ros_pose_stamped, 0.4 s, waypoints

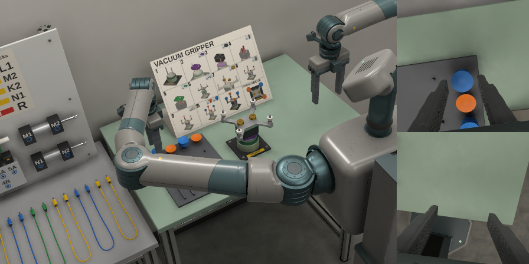R 445 -100 178, 0 0 -100, 9 -100 0, 84. L 602 486 70, 0 0 -100, 100 10 0, 50. Base. Camera -773 725 1355, 71 -21 -67, -37 -92 -11
right_pose: {position: {x: 0.4455, y: -0.1002, z: 0.1782}, orientation: {x: -0.999, y: -0.043, z: 0.001, w: 0.001}}
right_gripper: {position: 0.0839}
left_pose: {position: {x: 0.6022, y: 0.4858, z: 0.0698}, orientation: {x: 0.671, y: 0.741, z: -0.002, w: 0.001}}
left_gripper: {position: 0.0499}
base: {forward: 0.0000, left: 0.0000, turn_left: 0.000}

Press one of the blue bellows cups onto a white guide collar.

right_pose: {position: {x: 0.4453, y: -0.1007, z: 0.1786}, orientation: {x: -0.999, y: -0.042, z: -0.001, w: 0.002}}
left_pose: {position: {x: 0.6018, y: 0.4850, z: 0.0492}, orientation: {x: 0.674, y: 0.739, z: -0.001, w: 0.001}}
base: {forward: 0.0000, left: -0.0001, turn_left: 0.000}
